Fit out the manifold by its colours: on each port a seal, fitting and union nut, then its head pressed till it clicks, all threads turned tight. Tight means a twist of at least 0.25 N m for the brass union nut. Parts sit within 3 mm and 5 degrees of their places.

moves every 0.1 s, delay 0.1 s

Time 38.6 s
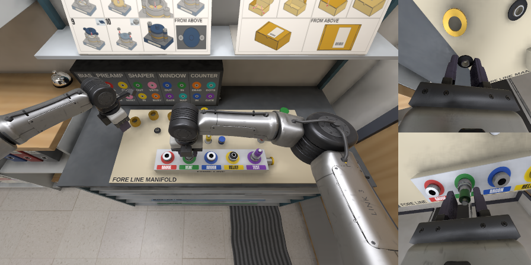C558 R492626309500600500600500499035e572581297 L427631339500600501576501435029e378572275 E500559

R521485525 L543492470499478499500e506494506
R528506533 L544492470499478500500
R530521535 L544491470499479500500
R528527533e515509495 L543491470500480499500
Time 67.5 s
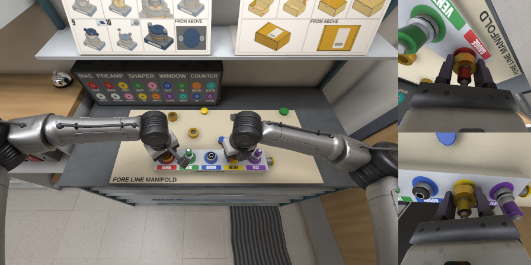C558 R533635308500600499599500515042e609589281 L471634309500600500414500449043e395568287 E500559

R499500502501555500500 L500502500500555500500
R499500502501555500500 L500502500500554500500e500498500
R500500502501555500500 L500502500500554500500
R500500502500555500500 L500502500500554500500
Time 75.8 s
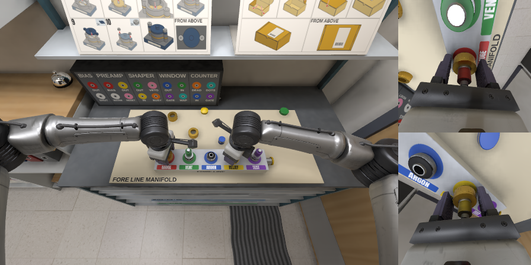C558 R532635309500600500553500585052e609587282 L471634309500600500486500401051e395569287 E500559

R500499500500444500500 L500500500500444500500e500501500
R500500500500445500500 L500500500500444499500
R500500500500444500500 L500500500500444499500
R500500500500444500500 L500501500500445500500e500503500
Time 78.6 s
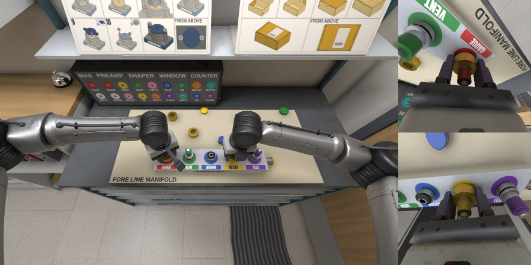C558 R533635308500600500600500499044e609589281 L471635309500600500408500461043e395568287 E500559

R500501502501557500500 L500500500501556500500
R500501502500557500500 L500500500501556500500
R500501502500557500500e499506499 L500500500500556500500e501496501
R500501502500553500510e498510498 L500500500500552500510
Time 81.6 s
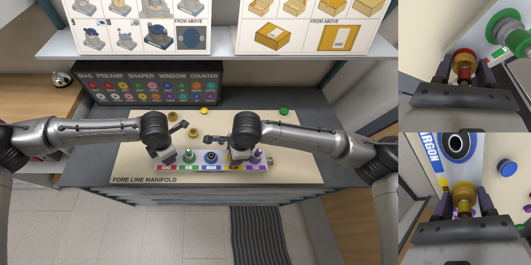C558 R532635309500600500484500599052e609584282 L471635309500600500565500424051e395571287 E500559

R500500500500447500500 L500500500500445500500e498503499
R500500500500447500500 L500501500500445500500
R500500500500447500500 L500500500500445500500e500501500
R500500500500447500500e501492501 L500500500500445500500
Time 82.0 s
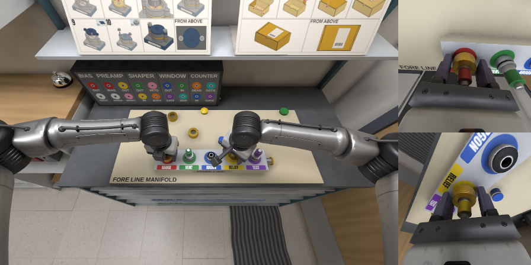C558 R532635309500600500418500557052e609582283 L471635309500600500600500496051e394573287 E500559

R500500500500447500500 L500500500500445500500
R500500500500447500500 L500500500500445500500
R500501500500447500500 L500500500500445500500
R500500500500450500460 L500500500501448500460
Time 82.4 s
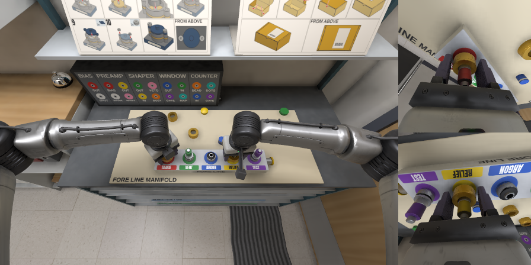C558 R532635309500600500402500482052e609579283 L471635309500600500571500571051e394574286 E500559

R500500500500466500460 L500500500500464500460e500500500
R500500500500487500460 L500500500500486500460
R500500500500515500500 L500500501500516500500
R500500500500539500500e500501500 L500500500500541500500
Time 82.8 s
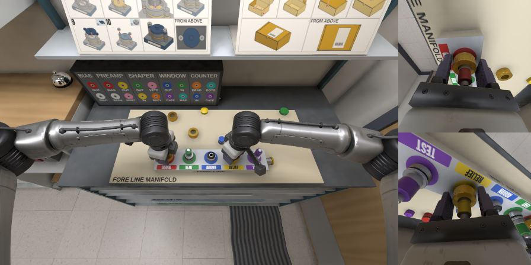C558 R532635309500600500422500437052e609578283 L471635309500600500526500597051e394574286 E500559

R500500500500550500500 L500500500500552500460
R500499501500551500500 L500500500500553500490
R500500500500551500500 L500500500500553500490e501494501
R500500500500551500460 L500500500500554500490
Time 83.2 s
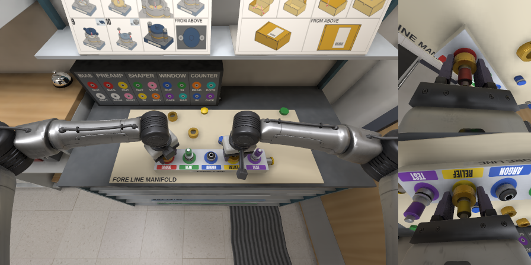C558 R532635309500600500400500498045e609579283 L471635309500600500581500558043e394574286 E500559

R499500499500551500490 L500500500500554500500
R499500499500551500490e501504499 L500500500500553500500
R499500499500551500490 L500500500500554500500
R498500500500551500500 L500500500500554500500e501494501
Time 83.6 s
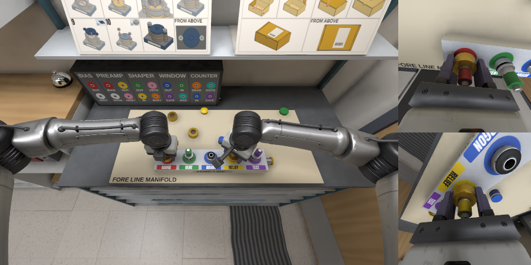C558 R533635309500600500426500568043e609582282 L471635309500600500598500483043e394572287 E500559

R498500500500551500500e499504500 L500500500500553500500
R498500500500551501500 L500500500500553500500
R498500500500551501500 L500500500500554500500
R498500501500551500500 L501500500500554500500
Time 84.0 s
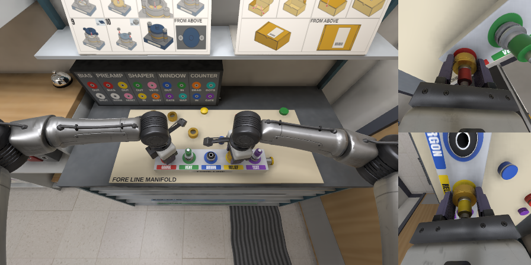C558 R533635309500600500494500600043e610584282 L471635309500600500556500417043e394570287 E500559

R498500501500551500500 L501500500500553500500
R498500501501551500500e499504500 L501500500500554500500e501495501
R498500501501551500500 L500500500500554500500
R498500502501551500500 L500500500500554500500
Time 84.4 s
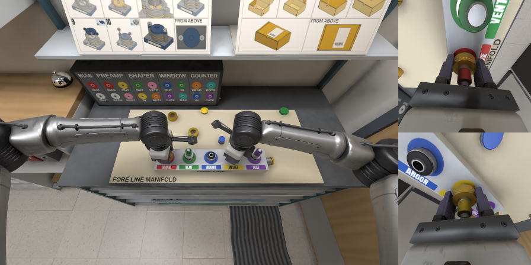C558 R533635308500600500565500576043e610586281 L471635309500600500479500402043e395569287 E500559

R499500502501551501500 L500500500500553500500e501497501
R499500502501548501500 L500500500500549500500
R499500502500530500500 L500500500500531500500
R499500502500511500500 L500500500500512500500
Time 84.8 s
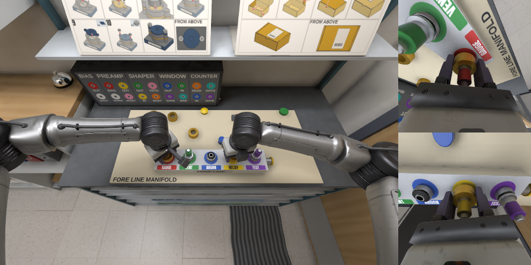C558 R533636308500600500598500521043e609590281 L471636309500600500422500438043e395569287 E500559

hold
hold
L500500500500508500500
L500500500500516500500
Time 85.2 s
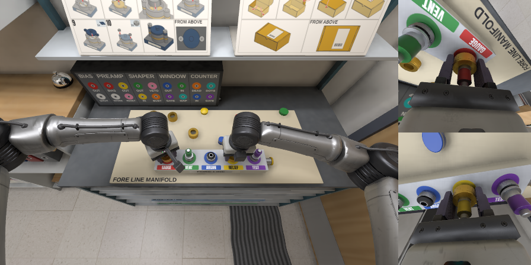C558 R532636308500600499600500502043e609590281 L471636309500600500411500454043e395569287 E500559

L500500500500519500500
L500500500500520500500
L500500501500520500500
Re500500501 L500500501500520500500e501496501
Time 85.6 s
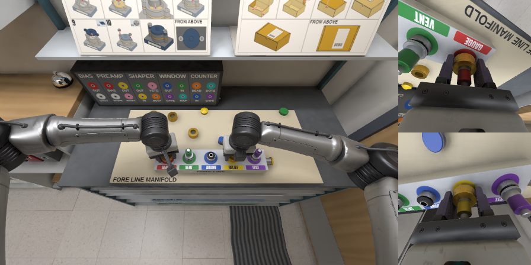C558 R532636309500600499600500502043e609590281 L471636309500600500402500478042e395569287 E500559

L500500501500520500500
R500500501500500500500 L500500501500493500500
hold
hold
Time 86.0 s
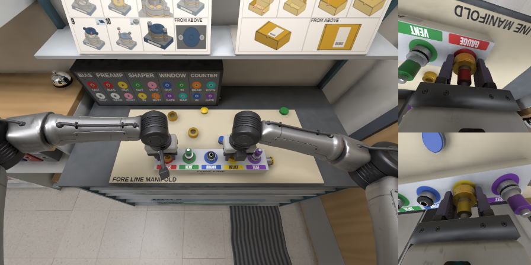C558 R533635308500600499600500502043e609589281 L471635309500600500400500491042e395567287 E500559

hold
hold
R500500501500507500500
R500500501500515500500
R500500501500519500500
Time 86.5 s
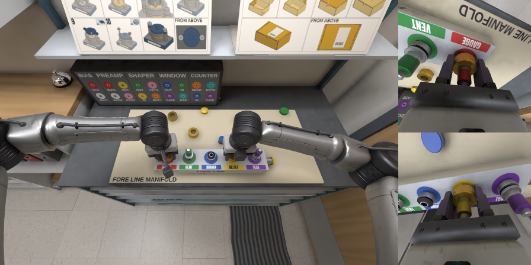C558 R533635308500600499600500498043e609590281 L471635309500600500401500487042e395567287 E500559

R500500501500519500500
R500500501500519500500
R500500501500519500500
R500500501500519500500
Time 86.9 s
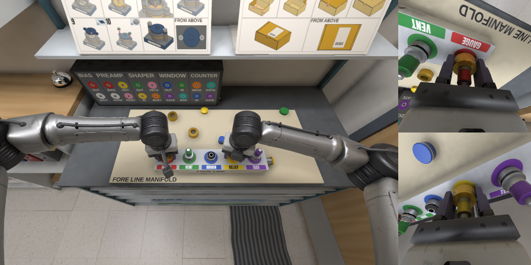C558 R532635308500600499595500470043e609591281 L471635309500600500401500486042e395567287 E500559

R500500501500519500500
R500500501500519500500
R500500501500519499500
R500500501500519499500
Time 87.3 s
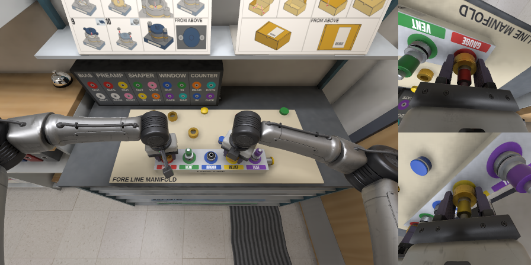C558 R532635309500600499583500444043e609593280 L471635309500600500401500486042e395567287 E500559

R500500500500519500500
R500500500500519500500
R500500500500518500500e500499499
R500500500500514500500
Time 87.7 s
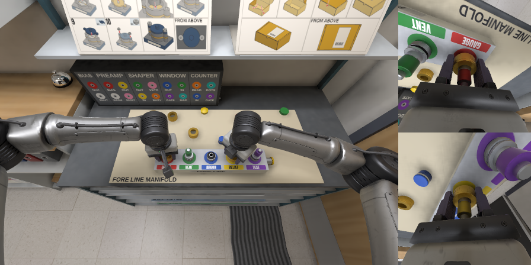C558 R533635309500600499564499423042e609594280 L471635309500600500401500486042e395567287 E500559

R500500501500496500500 L500500500500500500500
hold
hold
hold
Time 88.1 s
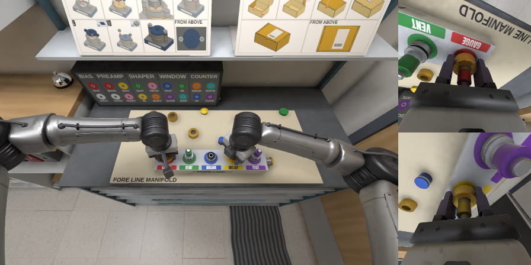C558 R533636309500600499562500421042e609595280 L471636309500600500401500486042e395568287 E500559

hold
R500500500500507500500 L500500500500520500500
R500500500500513500514 L500500500500537500514
R500500500500512500500 L500500500500528500500
hold
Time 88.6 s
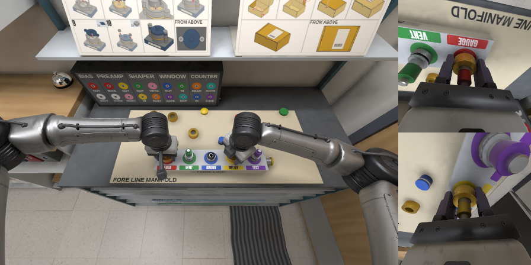C558 R533636309500600500555500417043e609595279 L471636309500600500401500512044e395568287 E500559

L500500501500503500500
hold
hold
hold
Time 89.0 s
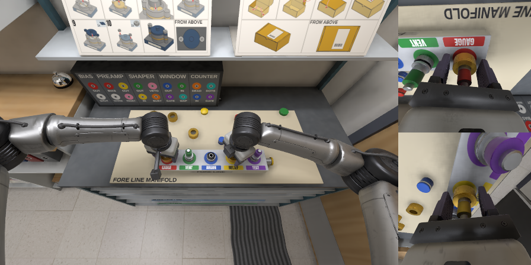C558 R533636309500600500551500414056e609595279 L471636309500600500402500522056e395568287 E500559

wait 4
R500499500 L500499500
R500497500 L500497500500499500500
R500492500 L500493500500493500500
R499486501500498500500 L500489501500484500500
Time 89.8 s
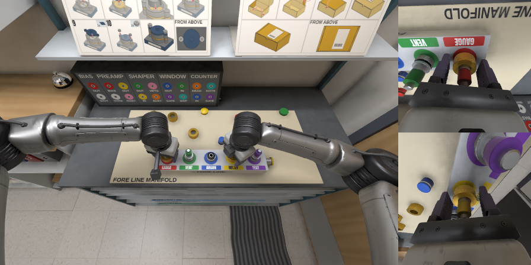C558 R533636309500600499551500414056e609595279 L471636309500600500402500522056e395568287 E500559

R497474503500493500500 L497485508500470500500
R492465507500488500500 L493483516501457500500e498490498
R482464516500484500500 L489487527502448500500e498491498
R473471524500480499500 L486495533502445499500e497497498
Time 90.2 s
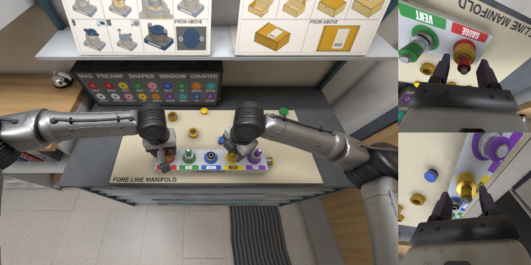C558 R531625310500600500559500419056e607590282 L470629313500600500402500479056e394564287 E500559

R466482529500477500500 L484499536502444498500
R462494532500476500500 L484502536502444498500
R462505532500476500500 L485504535502444498500
R462511532500476500500 L485505535503444498500e506503504
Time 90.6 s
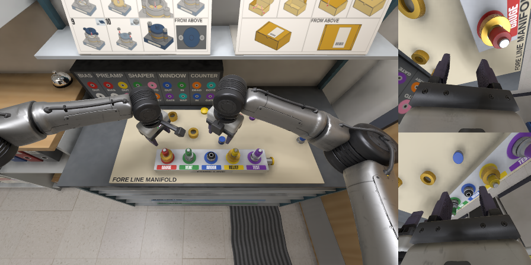C558 R518616322500600499582499443056e592584291 L463627328501600503450503414056e394564286 E500559

R464517532501476500500 L485505536503444497500e505502503
R465522530501476500500 L485505536503444496500e508504505
R471531525501478500500 L485506535502444496500
R477537520501481501500 L486506534502444496500
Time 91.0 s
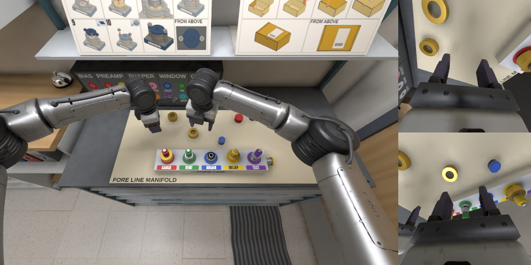C558 R502622336501600499597499475056e572584296 L457630343501600507532507405056e396566288 E500559

R486536513501486501500 L486509534503444495500e511508507
R493530506500491500500 L487512533503446494500e514508507
R498520502500495500500 L489513527502452495500
R500511501 L492515520501462496500
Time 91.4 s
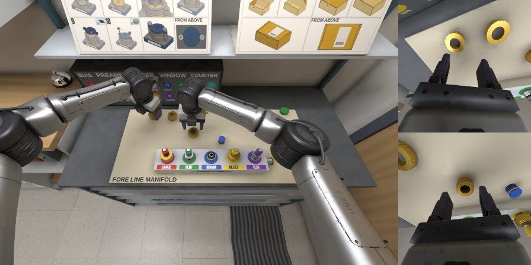C558 R495636342500600499600500497056e562589296 L451633358500599511592504460056e401570290 E500559

L496513511501477497500
R501502500 L499508504501490499500
L499504501501497500500
hold
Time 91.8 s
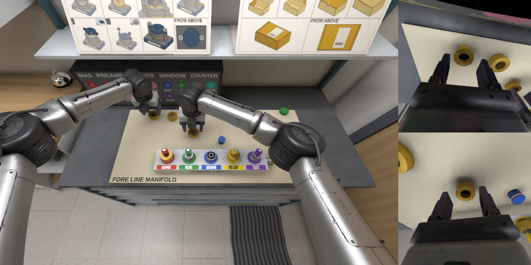C558 R495639342500600499600500499056e562590296 L449639364500599512600500498056e405574292 E500559

L500500500500500500500
hold
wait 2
R500507500 L500506500497500500500
R500514500501500500500 L500513501494500500500
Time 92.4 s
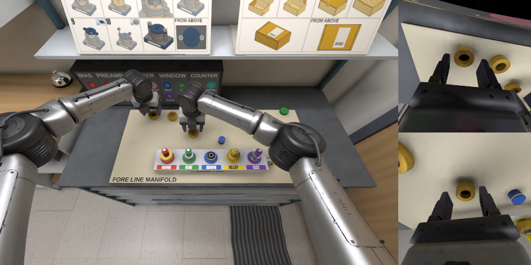C558 R495639342500600500600500499056e562591296 L448639364500599512600500499056e405574292 E500559

R501516500 L500516501493500500500
R501514500500500500460 L501514500493500500460
R500509500500500500460 L500509501495500500460
R499504500500500500460 L500505501498500500460
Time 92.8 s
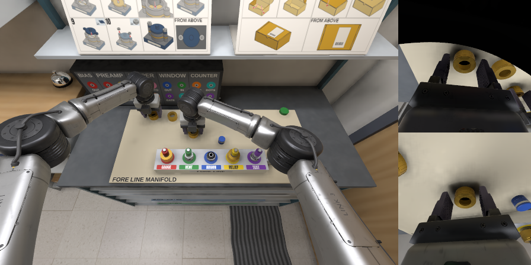C558 R495645342500600500600500499056e561594295 L448645364500600502600500499056e410578294 E500559

R500501500 L500502500499500500460
L500500500500500500460
R501500500500500500460 L500500500500500500490
R500500500500500500490 L500500500500500500490
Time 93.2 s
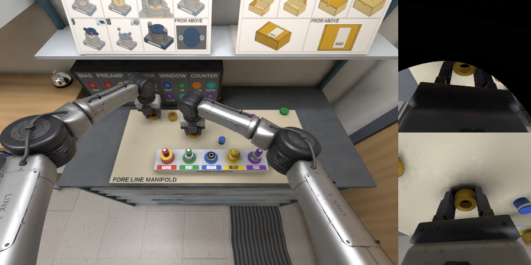C558 R495646342500600500600500499043e561594295 L448646364500600500600500499043e412579294 E500559

R500500500500500500490 L500500500500500500490
R500500500500500500490
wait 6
L501500500
hold
hold
R500493500500498500500
R501485499500494500500e504488503
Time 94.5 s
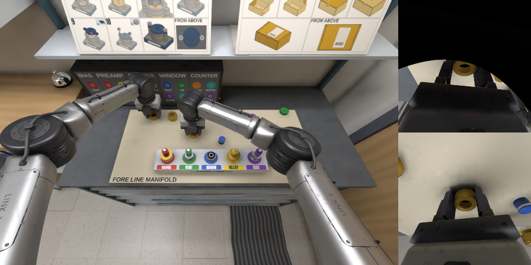C558 R495646342500600500600500499042e561594295 L448646364500600500600500499043e412579294 E500559

R507474496500479500500
R515468492500463500500 L501499500
R523469488500452500500 L501494500500499500500
R527475485500447500500 L502486498500498500500
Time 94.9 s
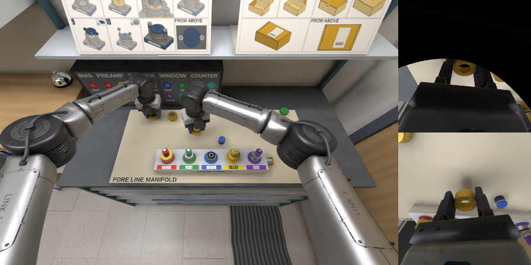C558 R499635339500600501592500538042e567588296 L449646364500600500600500499043e412579294 E500559

R528482484499445499500e534486497 L508476490500492500500e491483498
R527485484499445499500e532487495 L515469480500485500500e485477497
R527488484499445500500e531489494 L522470471500479500500e485477495
R527490484499445500500e532489492 L528475464499475500500e487481495
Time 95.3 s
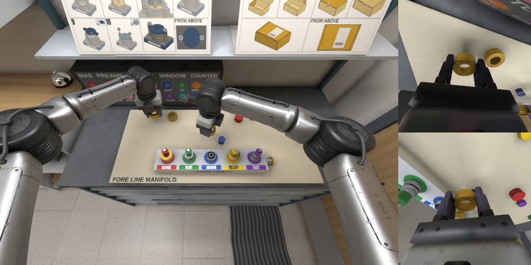C558 R511627332500600500535500594042e581583295 L453635358500600501599500515043e408573293 E500559

R527491485500445499500 L531480460499472500500e491483496
R526491485500445500500 L532481459499470500500
R526491485500445500500 L532482460499469499500
R526492485500445499500 L532483460500469499500
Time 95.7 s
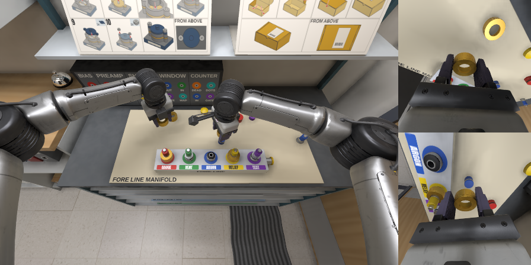C558 R521624326500600500465500594042e595579291 L465627344500600500587500549043e404565291 E500559

R527491485500445499500 L532484459500469500500
R527491485499445500500 L533484459499470500500e510486503
R528491485499445500500 L533485459499472500500e514484504
R530491484500445500500 L532486460500475500500e514486504
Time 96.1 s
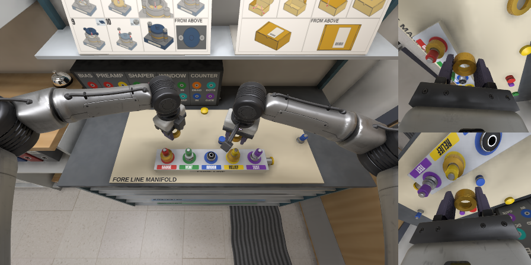C558 R534619319500600500404500528042e607576285 L480619324500600500552500585043e405560292 E500559

R532491482500446500500 L527490466500481500500e514490504
R533492481500447500500 L521494473499487499500e514494504
R530493483500455499500 L513499483499492499500
R526496485500466499500 L507501492
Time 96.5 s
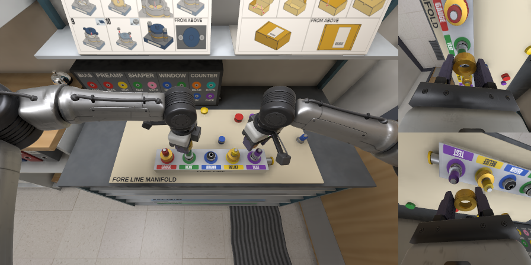C558 R548616311500600501413500451042e620573276 L491616310500600500529500596043e411555293 E500559

R517500490499480500500
R509502495499491500500
R503502499500497500500
hold
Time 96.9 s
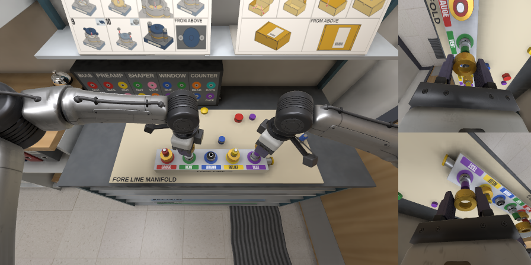C558 R554616307500600500428500431042e626573269 L492616309501600500527500596043e412555294 E500559

L500500500
hold
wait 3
R500506500 L500507500
R500514500 L500514500
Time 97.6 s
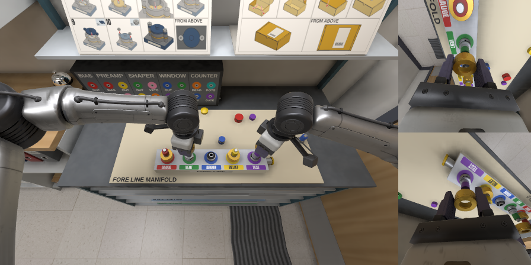C558 R554617307500600500429500430042e627573269 L492617309501600500528500596043e412555294 E500559

R500521500 L500521500
R500524500e500509499 L500523501
R500523500e499506500 L500522501
R500520500 L500519500
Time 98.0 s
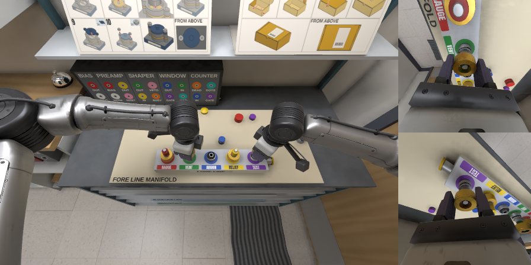C558 R554626307500600500429500430042e627577269 L492626309500600500528500596043e413561295 E500559

R500516500 L500516500
R500513500 L500512500
R500510501 L500510500
R500508500500504500500 L500508501500503500500
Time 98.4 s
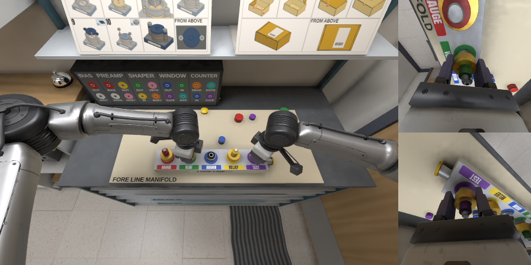C558 R554633307500600500429500430042e626580269 L492632309501600500528500596043e414565295 E500559

R499504499500522500500 L500505501500522500500e503500501
R497502498500542500500 L500502500501542500500e501497500
R496502498500551500500 L500502500501552500500
R496502499500553500500 L500502500500554500500
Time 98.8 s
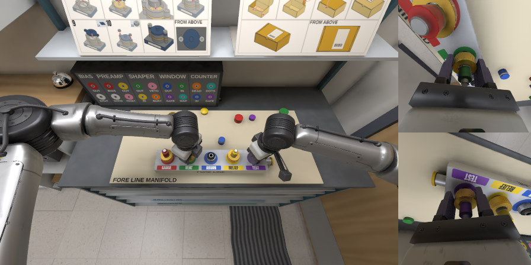C558 R554634307500600500406500465042e626581269 L492633309500600500564500577043e414564295 E500559

R496502500500553500500 L500502500500554500500e503499501
R496502500500553500500 L500502501500554500500
R496502501500554500500 L501502501500553500500
R496502502500553500500 L501502501501553500500
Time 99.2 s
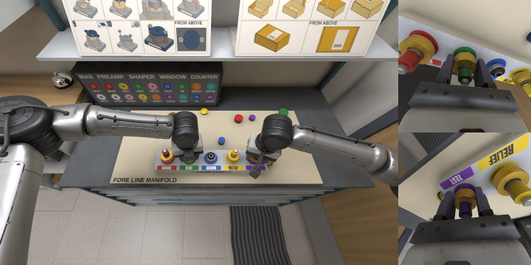C558 R552635307500600500409500542042e625584269 L492635309500600500600500507043e414566295 E500559

R497502503500553500500 L501502501501554500500e501498500
R497502503500553500500e497505503 L501502501500553500500
R498502504501553500500 L501502500500553500500
R498502504501552500500 L501502500500554500500
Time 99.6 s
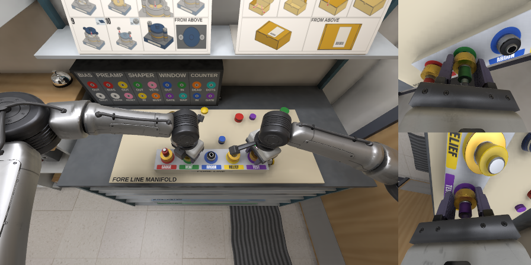C558 R551634308500600500467500594042e624586270 L491634309500600500575500434043e414564295 E500559

R499502504501553500500 L501502500500554500500
R500502504501553500500 L501502500500553500500e500498500
R501502504501553500500e499503500 L501502500500553499500
R501502504501553500500 L501502500500554499500
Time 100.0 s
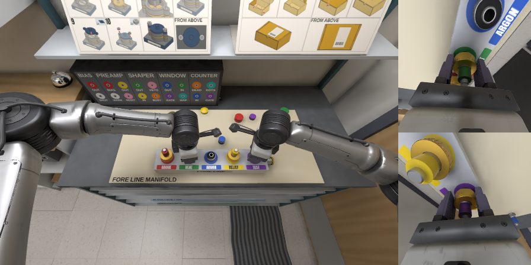C558 R551634309500600500544500590042e623588270 L491633309500600500505500400043e415563295 E500559

R502502503501553500500 L501502500500554500500
R503502503501553500500 L501502500500554500500
R503502502501553500500 L501502500500553500500e500499500
R503502502501553500500 L501502500500553500500
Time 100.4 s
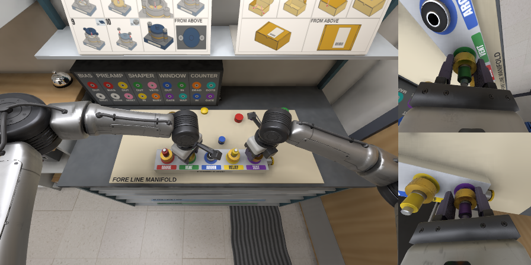C558 R552634310500600500595500532042e623590270 L491634309500600500432500427043e414564295 E500559

R504502501501553500500e501504497 L501502500500554500500
R504502500501553500500e502502496 L501502500500554499500
R503502499501553500500 L501502500500554500500
R503502498500553499500 L501502500500553500500e500499500
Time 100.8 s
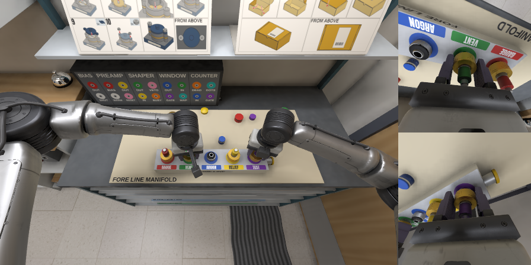C558 R554634310500600500590500455042e624592268 L492634309500600500400500498043e415564295 E500559

R503502498500554499500 L501502500500553499500
R502502497500554500500 L501502500500554500500
R502502497500553500500e501505496 L501502500500554500500e501500501
R501502497500549499510 L500502500500550500510
